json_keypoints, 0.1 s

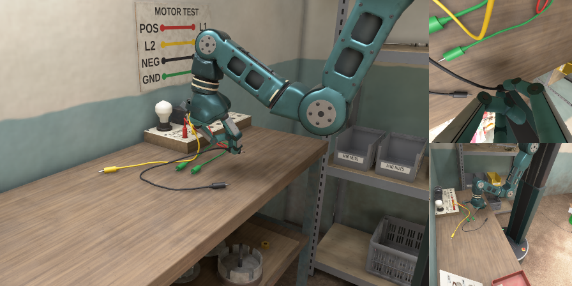R 382 -87 61, -40 -23 -89, -79 -42 46, 21, tips 0 29 105, 12 7 150, -11 6 149. Base. Camera 206 673 359, 26 -90 -34, -96 -28 1
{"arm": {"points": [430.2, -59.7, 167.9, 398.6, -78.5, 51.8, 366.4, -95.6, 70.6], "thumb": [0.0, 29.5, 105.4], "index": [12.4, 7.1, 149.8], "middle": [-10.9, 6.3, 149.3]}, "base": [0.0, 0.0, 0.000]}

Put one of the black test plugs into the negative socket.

{"arm": {"points": [409.5, -96.9, 190.7, 386.1, -109.1, 72.9, 363.5, -119.9, 81.4], "thumb": [0.0, 29.4, 106.1], "index": [-5.5, -3.8, 137.1], "middle": [6.6, -4.4, 137.3]}}
